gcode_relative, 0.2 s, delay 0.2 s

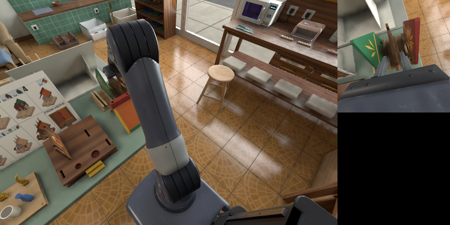R 675 -147 157, 57 0 -82, -1 -100 0, 36. Base. Camera -5 100 684, 43 -43 -79, -70 -71 0

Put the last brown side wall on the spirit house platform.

G91 G1 X11.2 Y0.0 Z-16.1 A0.0 B0.0 C0.0 S25.7
